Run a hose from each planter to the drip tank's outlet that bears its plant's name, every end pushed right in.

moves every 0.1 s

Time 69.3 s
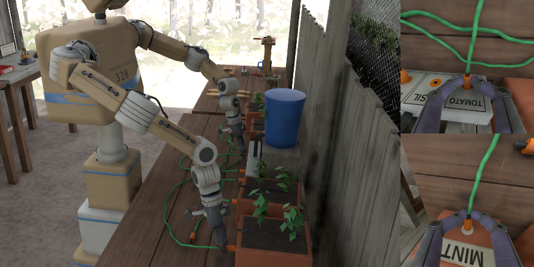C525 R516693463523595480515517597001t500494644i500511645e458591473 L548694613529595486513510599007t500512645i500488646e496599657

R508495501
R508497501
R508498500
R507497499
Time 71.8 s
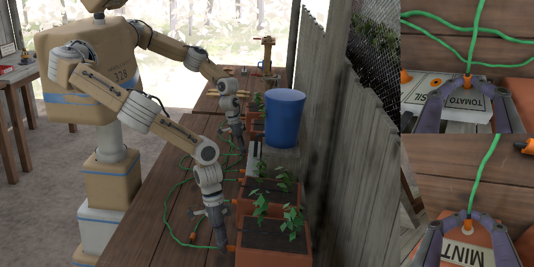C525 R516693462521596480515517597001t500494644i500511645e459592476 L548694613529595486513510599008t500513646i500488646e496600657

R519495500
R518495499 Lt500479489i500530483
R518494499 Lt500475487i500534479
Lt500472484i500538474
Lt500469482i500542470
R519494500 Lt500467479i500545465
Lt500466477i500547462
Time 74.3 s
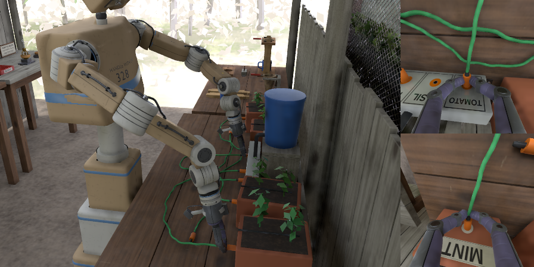C525 R514693463525595480516517597001t500494644i500511645e455590470 L548694613528595487513510599006t500511645i500488646e496599658

R477500503
Rt500532478i500453464
R499498501t500527483i500459472
Rt500522487i500465479
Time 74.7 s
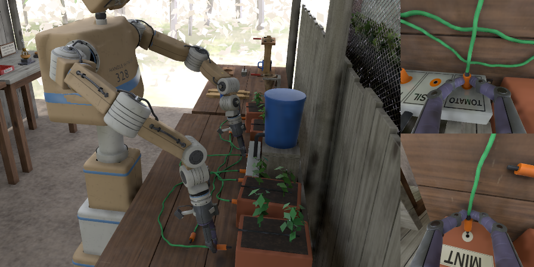C525 R508693463524595480516517597001t500493644i500511645e452589466 L548694613528595487513510599006t500511645i500488646e496599658

Rt500517491i500472485
R500497501500501503500i500473486
R501496501501502505500t500517491
R503495502501503507500t500517492i500474487
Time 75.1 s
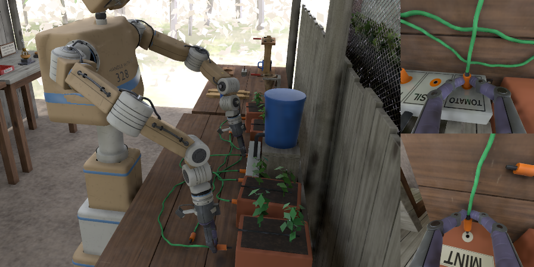C525 R509693464521596480516517597002t500493645i500511646e454589468 L548694613528595487513510599006t500511645i500488646e496599658

R503495502501503507500
R503495502501503505500
R502496502500502503500
R504497501500501502500
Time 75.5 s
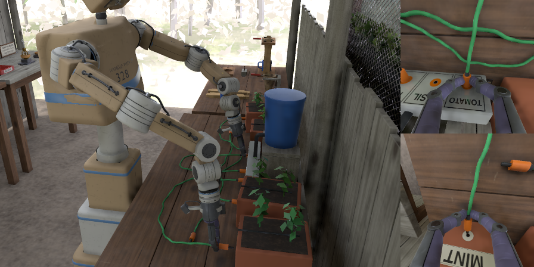C525 R510692464512597481519517597002t500493645i500511646e458590473 L548694613528595487513510599006t500511645i500488646e496599658

R507498499
R508498499
R508498499
R506497499t500516492
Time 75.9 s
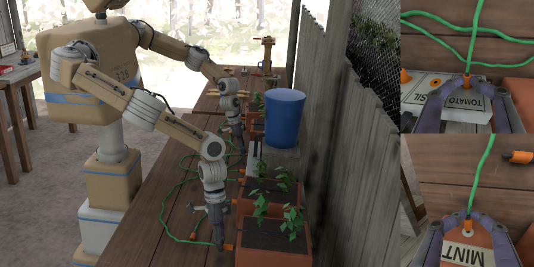C525 R513692463511598481519516597002t500493645i500511646e461591478 L548694613528595487513510599006t500511645i500488646e496599658

R507496500t500518490i500472485
R508496500t500521488i500467481
R509497501t500525485i500463476
R508497500t500528482i500459471 Lt500468480i500547461
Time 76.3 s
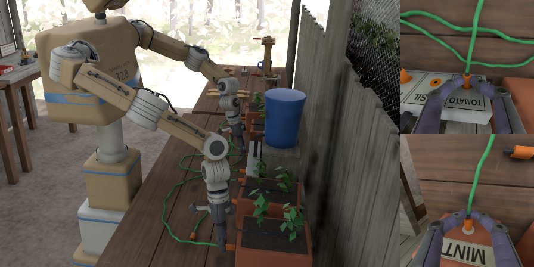C525 R515692463510598481519517597002t500493645i500511646e463592482 L548694613529595486513510599006t500511645i500488646e496599657

R509496501t500530479i500455467
R509495500t500533476i500452462
hold
hold
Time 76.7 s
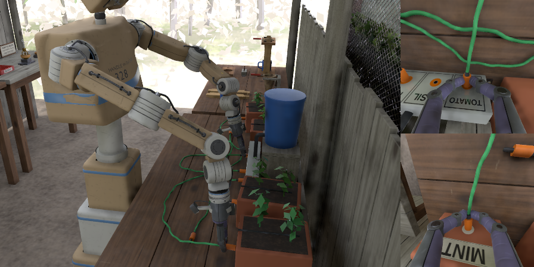C525 R516692463509598481519517597001t500494645i500511646e464594485 L548694613529595487513510599006t500511645i500488646e496599657

R509496500
R510497500
hold
R510496501
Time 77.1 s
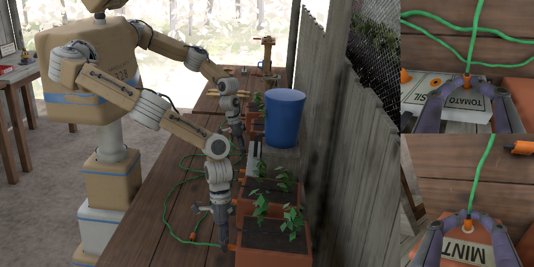C525 R516692463510598481519516597001t500494645i500511646e465595487 L548694613529595487513510599006t500511645i500488646e496599657

R508496501
hold
R508495501
hold
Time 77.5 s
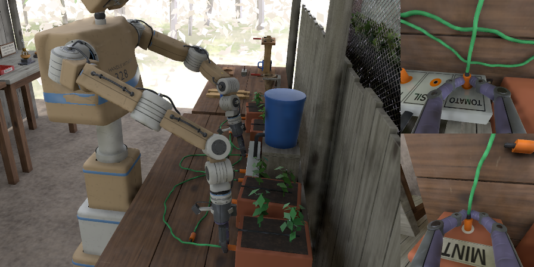C525 R517693463509598481519517597001t500494645i500511646e465595488 L548694613529595487513510599006t500511645i500488646e496599657

hold
R504495500
R501496501
R499496501
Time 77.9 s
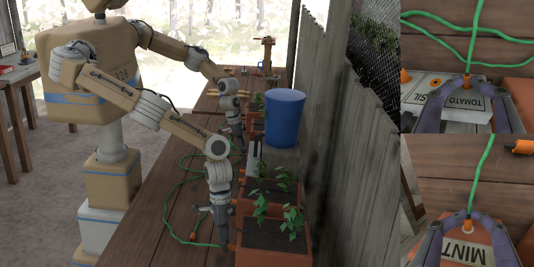C525 R517693463510598481519517597001t500494645i500511646e464594485 L548694613528595487513510599006t500511645i500488646e496599657

R497496501
hold
hold
Rt500528481i500457469
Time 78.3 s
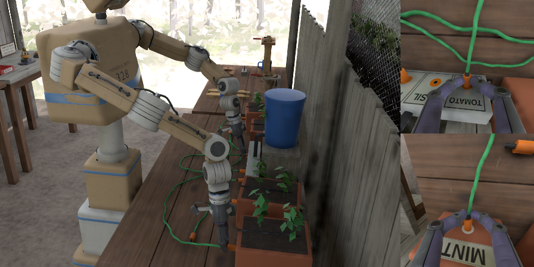C525 R516693463511598481519517597001t500494645i500511646e463593482 L548694613528595487513510599006t500511645i500488646e496599658

Rt500523486i500464477
Rt500518491i500471485
Rt500516492i500474487
R497496500
R496496500
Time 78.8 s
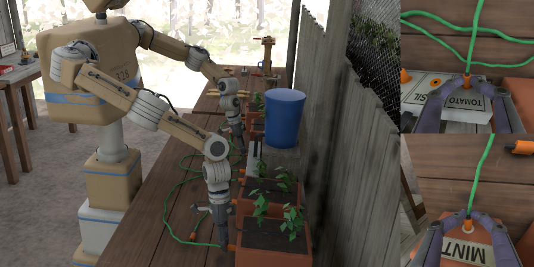C525 R516692463511598481519516597002t500493645i500511646e463593482 L548694613528595486513510599006t500511645i500488646e496599658

Rt500517490i500472485
Rt500521488i500467481
Rt500525485i500463476 Lt500469480i500548460
Rt500528482i500459471
R497496500t500526484i500461474 Lt500480490i500533480
R497495500t500512492i500475486 L500498500t500496499i500507498
R497494500t500493499i500499498 L500497500t500502500i500499500
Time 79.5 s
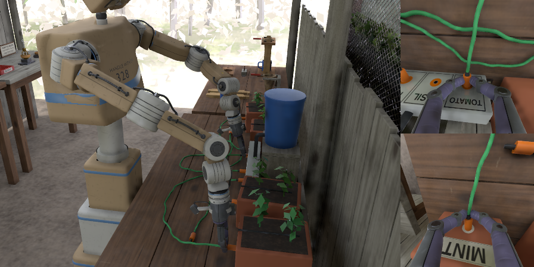C525 R516692463511598481519516597002t500493645i500511646e463592481 L548694613528595487513510599008t500513645i500488646e496599658

Rt500484501i500511501 Lt500503500i500497500
R496494500t500483501i500513500 L499497501t500507500i500492500
R495494502t500489501i500512500 L497496502t500510500i500489500
R493491504500502500500t500497500i500505500 L495493502500498500500t500507500i500492500
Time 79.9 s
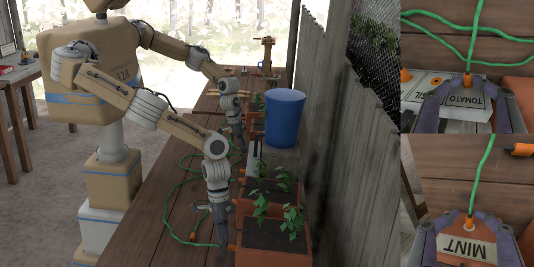C525 R516691462511598481519517597028t500477646i500521646e462591479 L549693613529595487513510599019t500518646i500483646e496599658

R492486505500507499500i500501500 L494489502500493500500i500496500
R491482504501512498500i500498500 L493486502501488499500
R489481503501516497500e495487488 L492485503501484499500
R487482501501518497500 L492485503501482499500
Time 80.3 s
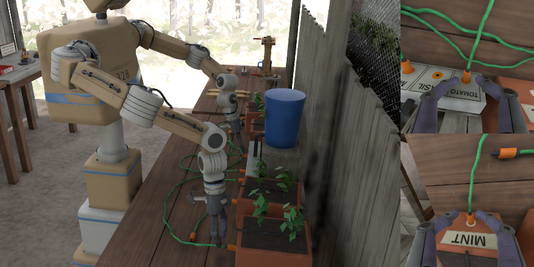C525 R513684464511597480535515593031t500476646i500523646e459586473 L546688614531595492497509600030t500523645i500477646e497597661

R486485498501519497500 L492486505501481499500
R485487494501519497500 L491487506502481499500
R484491491500519497500 L491489508502481500500
R484494490500519497500 L491491509502481500500
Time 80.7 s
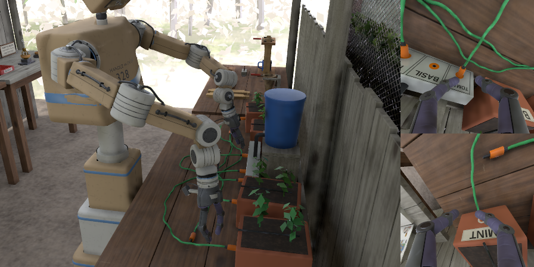C525 R507679462510597478560512579030t500476646i500523646e455583467 L543683616533594503470508595030t500523645i500477646e497597660

R484497489500519497500 L491495511502481499500
R484499488499519497500 L491498513502482499500
R485499488499519497500 L492499514502481500500
R485500488499518497500 L493500514502481500500
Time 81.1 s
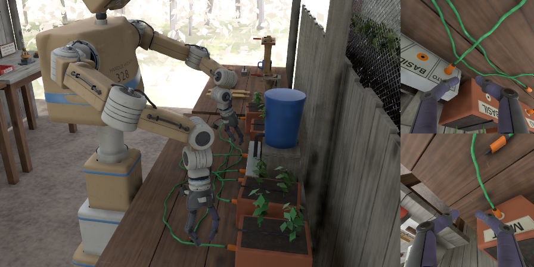C525 R500679456508596474580509559030t500476646i500523646e450584463 L540682622531594515445506583030t500523645i500477646e497599657

R486501488498518497500 L492501513502482500500e501497488
R485501487498519497500 L492502514502481500500e503492487
R485501487498520497500 L493501514501481500500e504491486
R485503488498519497500 L493501514501481501500e503493487
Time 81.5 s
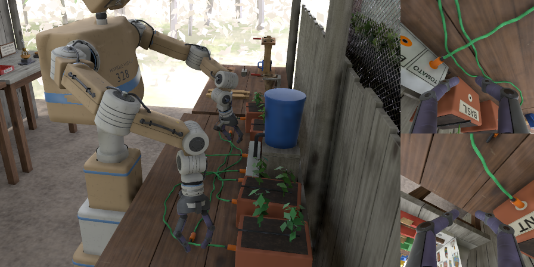C525 R494680450504595470594506534030t500476646i500523646e447586460 L537683627526593525424504565030t500523645i500477646e497597653

R486503489497519497500 L493501514502481501500e502492485
R486503488497519498500 L492501514502481500500e502493485
R486503488497519498500 L493500514502482500500e501494487
R486503489497519498500 L493501514501481501500e501496485
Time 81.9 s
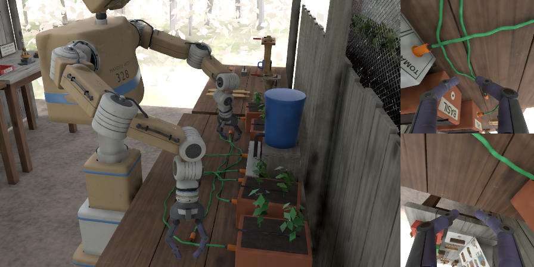C525 R488683444499594466600504506030t500476646i500523646e445588460 L535684633517593533409502541030t500523645i500477646e498594648

R487503490497519498500 L493501513501481501500e500496484
R489503492497517498500 L494501511501483501500e499498484
R492501495498513498500 L496500508501487501500e498499486
R495500498499508499500 L497499505501492500500e498500489
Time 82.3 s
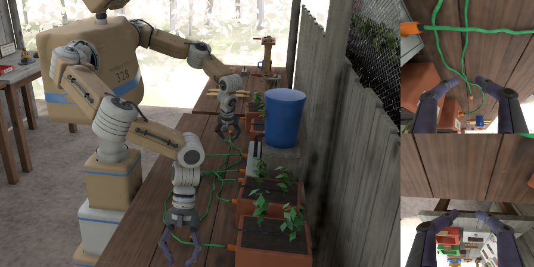C525 R484684441493593464598500481030t500476646i500523646e445590460 L533685637507592538402500518030t500523645i500477646e498592644

R497499499499504500500
hold
hold
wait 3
R500498502
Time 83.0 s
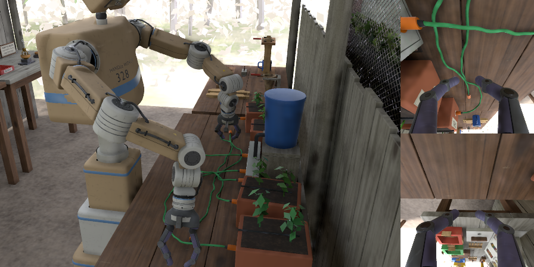C525 R484685440491593464597500478030t500476646i500523646e446590461 L533685638506592539401500515030t500523645i500477646e498592643

R500499503
hold
hold
hold
B500502499
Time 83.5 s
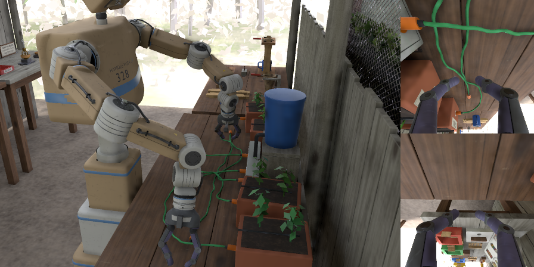C525 R484685440491593464597500478030t500476646i500523646e446590461 L533685638506592539401500515030t500523645i500477646e498592643

B500511500
B499525500
B499539501
B499549501
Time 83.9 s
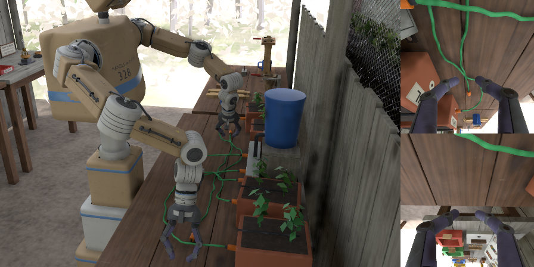C525 R485685446491593464597500478030t500476646i500523646e448590471 L534685644506592539401500515030t500523645i500477646e499592653

L498499504 B499556501
B499561501
B499560501
B500554501
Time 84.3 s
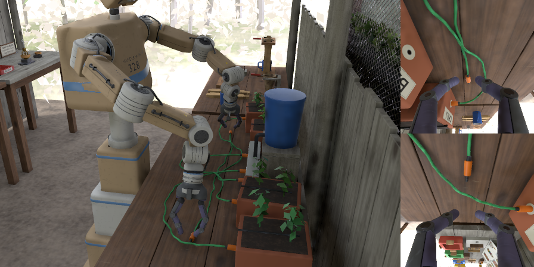C525 R490685475491593463598500478030t500476646i500523646e452590495 L538686673506592538401500515030t500523645i500477646e504592677

B500545501
B499534501
B499519500
L497497498500500500500
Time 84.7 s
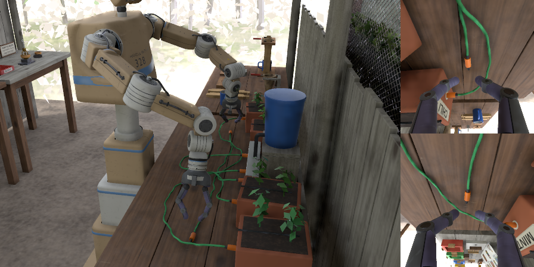C525 R493684490491593463598500478030t500476646i500523646e455590510 L541686688506592538401500515030t500523645i500477646e506592692

hold
hold
hold
hold
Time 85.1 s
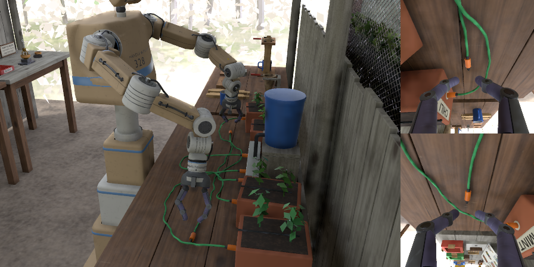C525 R493685489491593464598500478030t500476646i500523646e455590510 L541685687506592538401500515030t500523645i500477646e506592692

hold
hold
hold
hold
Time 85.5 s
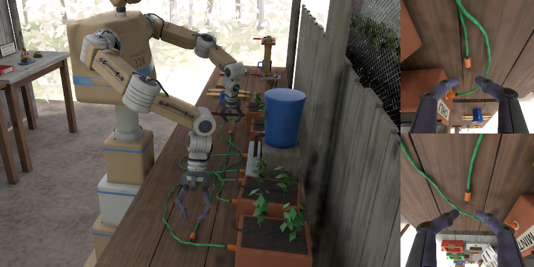C525 R493685489492593464598500478030t500476646i500523646e455590510 L541685687506592538401500515030t500523645i500477646e506592692

hold
hold
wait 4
R499502501500501500500 L498503502500499500500
R499508501 L498508502
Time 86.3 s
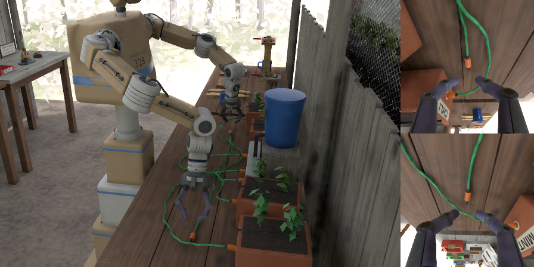C525 R493686489491593464597500477030t500476646i500523646e455591510 L541686687506592538401500514030t500523645i500477646e506593692

R499514501500502500500 L497514502500499500500
R499518500 L497519502500498500500
R499521501500502499500 L497522502
R499520501499502499500 L497521502500498500500
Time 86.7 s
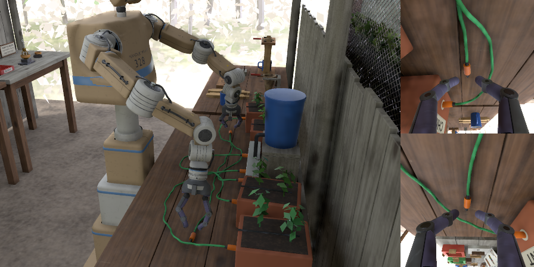C525 R493694489490593464597501475030t500476646i500523646e457596514 L540694687504592539401499512030t500523645i500477646e502599686

R499516501 L497517502
R499512501500501500500 L498512501499499499500
R498509501 L498508501
R498505502e505506509 L498505502e493507494
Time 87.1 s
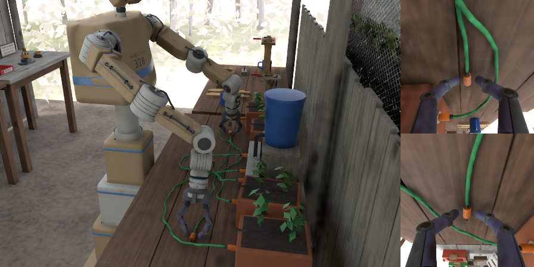C525 R493700489489593464596500473030t500476646i500523646e459601518 L540700687504592538401500510030t500523645i500477646e496606676

R499502502 L498502502
hold
hold
Lt500499500i500502500
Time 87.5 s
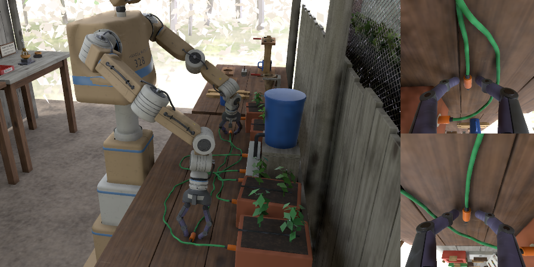C525 R493701489490593464596500473030t500476646i500523646e459601519 L540702687504592538401500510030t500523645i500477646e494607675

Lt500493498i500511497
R498499501t500504500i500496500 Lt500483494i500525490
L495499503t500473487i500538479
Rt500504500i500496500 Lt500473485i500537476
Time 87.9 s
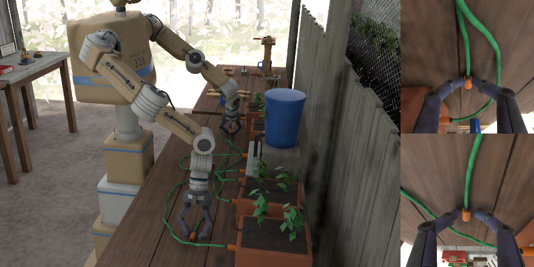C525 R493701489490593464596500473027t500478646i500522646e459601519 L540702687504592538401500510009t500515643i500489642e494607676

Rt500504500i500496500 Lt500478490i500528485
Rt500504500i500496500
R498500501t500504500i500496500 Lt500476488i500531482
Rt500504500i500496500 Lt500473485i500536477
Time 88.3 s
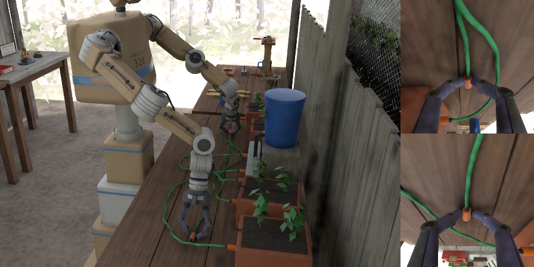C525 R493701489490593464596500473019t500483646i500518646e460601520 L540702687504592538400500510008t500514643i500489642e494607676

Rt500504500i500496500
Rt500505500i500496500 Lt500472484i500537476
Rt500505500i500496500
Rt500507497i500491496 L497499502
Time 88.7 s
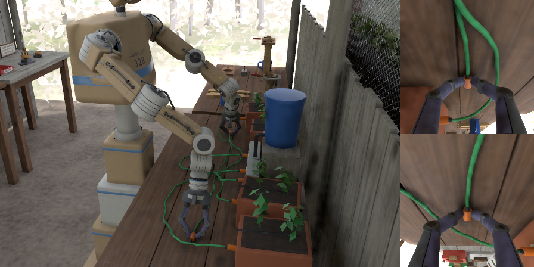C525 R493701489489593464596501473013t500485647i500515647e460601520 L540702687504592538401500510007t500513643i500489643e494607676

Rt500519490i500473485
R499494501t500529482i500459472 L497497502
R499483501t500531480i500457469 L497493503e507494506
R502471506500498499500t500528483i500460473 L494489505501502500500e518484524
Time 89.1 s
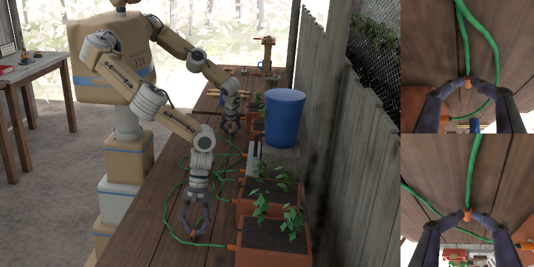C525 R493697489490593464596500473008t500488644i500513645e459599518 L540701687504592539401500510007t500513643i500490643e495606677

R508463515500493498500t500522489i500467481 L496481503500507500500t500478488i500531482e524477541
R514462524500488498500t500516493i500475487 L499477500499512498500t500483492i500523488e521476541
R519467530500484497500t500518491i500472485 L499478499499516498500t500489496i500515494
R523472534500482497500t500522489i500468482 L499479497499518499500
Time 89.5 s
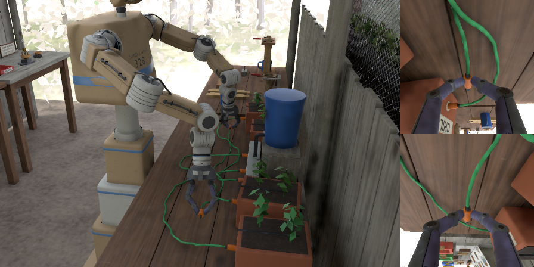C525 R501683499501593463600496493009t500487645i500513645e457591512 L540693687513592537404502529008t500514644i500489644e505596694

R523477537500482497500t500521489i500469482 L501480495498519499500
R522483542500481497500t500515493i500477489 L503482494499519499500t500487495i500517493
R519489544501482497500t500514494i500479490 L504485493499518499500
R518492547502482497500e513498513 L505486491499518500500t500487494i500518492
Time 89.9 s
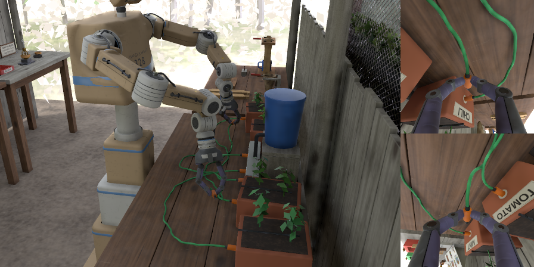C525 R511677516515593465598492519010t500487645i500513645e461588514 L542686684524592530416505554008t500514645i500489645e508590701

R515496547501482497500e513499514 L506488489499518500500
R513499548501481497500e513501515 L505490487498518499500
R511502547502482497500 L503493485498518499500
R511503548503481497500 L502496484498518499500
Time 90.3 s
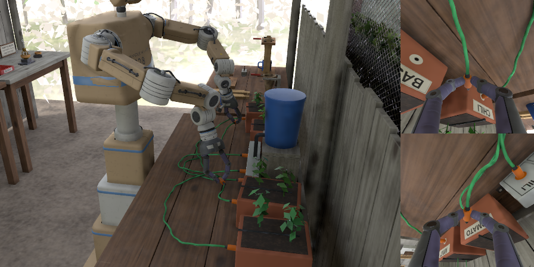C525 R518678536527592473588487545010t500487645i500513645e466588520 L545682677532593520433507574008t500514645i500489645e509585704

R510505547503482498500 L500499483498518499500
R509506548503481498500 L498501482498518499500
R509506548502481497500 L496502483498518499500
R509507548503481497500e510506519 L496504483498519500500
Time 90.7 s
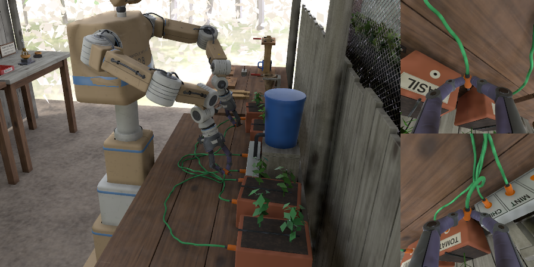C525 R523681557536592485572483567010t500487645i500513645e470592526 L544683669537593509456509589008t500514645i500489645e509585705

R509508546503482498500 L496505484498518500500
R510509546503482498500 L497505484498518500500
R510510547503481498500 L498506484498519500500
R511511546504481498500t500518491i500474487 L499507484498519500500
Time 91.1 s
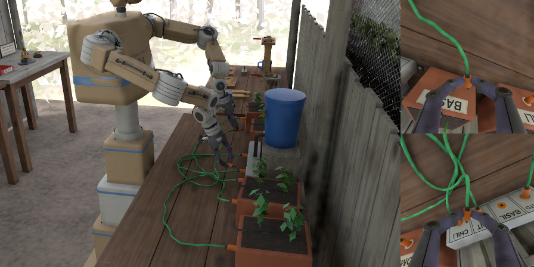C525 R528685577540591499551478583010t500487645i500513645e473595535 L544687662537593496481511598008t500514645i500489645e509586706

R512512545504481498500t500521489i500470483e508507527 L501507485498518499500t500486494i500519491
R513514539503481498500t500524487i500466480 L503507488498518500500
R513514531504481498500t500526485i500462476 L505507491498519500500
R510513522504484499500t500529482i500459471 L505506494498516500500
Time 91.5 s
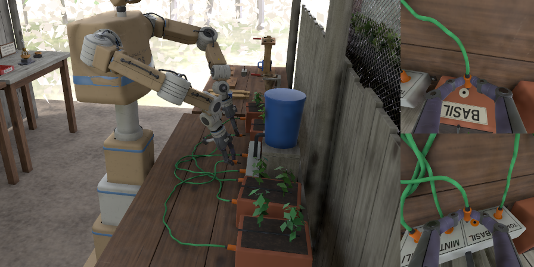C525 R535692593540590515526473593009t500488645i500512645e476598545 L546690657535592485508514599008t500513645i500489645e508587706

R507509513502489500500t500530481i500458469 L503503496498511500500e498507505
R503505507501493500500 L501501498499507500500e498507504
hold
R499499499501500499500t500528484i500460473
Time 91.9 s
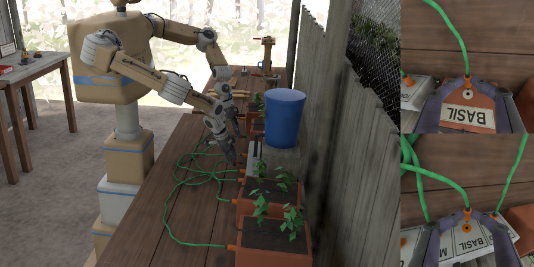C525 R536694596538590520518472594008t500488644i500513645e476599549 L547691656533592481516515598008t500513645i500489645e508589708

Rt500522488i500466480
Rt500517492i500474486
Rt500513494i500479490
hold
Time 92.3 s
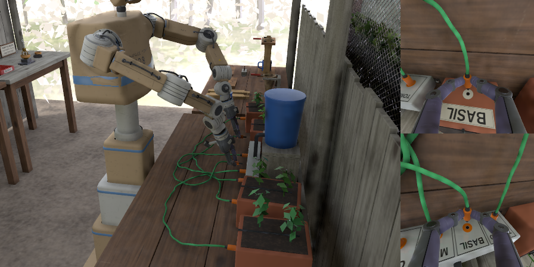C525 R536694596539590520518471594009t500487645i500513645e476600549 L547691656533592481516515598008t500513645i500489645e508589708

R499499499
hold
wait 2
R500499500499501498500t500515493i500478489 L500498499500501500500t500486494i500521490
R502498500499502495500 L503498499
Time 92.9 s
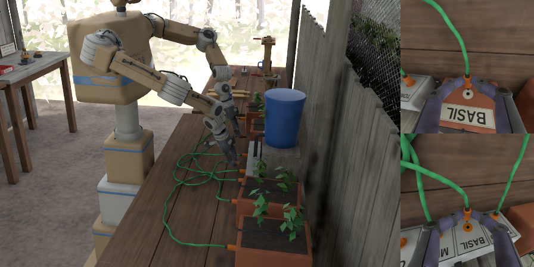C525 R537694595539590520518471594009t500487645i500513645e476600549 L547691656533592481516515598008t500513645i500489645e508589708

R504498500499502494500 L505498499500501499500
R506499499499502494500 L506498499500501499500t500485493i500521490
R505499500499502495500 L505498499
R505499499 L505498499
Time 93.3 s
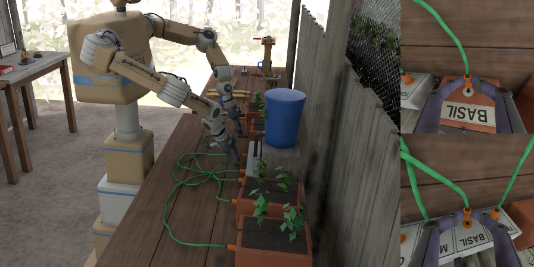C525 R540694595548586516519472594009t500487645i500513645e476601549 L550691655533592480518515597008t500514645i500489645e508589707

R506499499500501498500 L506499499
R507498499 L507499499
R508498498 L508498499
R509498497t500517492i500475487 L509497499
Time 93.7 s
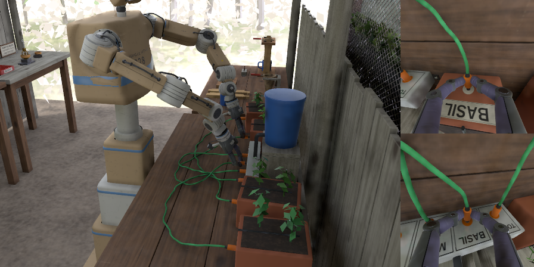C525 R542695595549586516519472594009t500487645i500513645e476602551 L553691655533592480518515597000t500508643i500495643e508590705

R509497496t500521490i500470483 L508498499t500488495i500517492
R510497496t500524487i500466479 L506499499t500488495i500517492
R508498496t500528484i500460474 L505499499t500503503i500496504
Rt500531481i500457469 Lt500502503i500497504
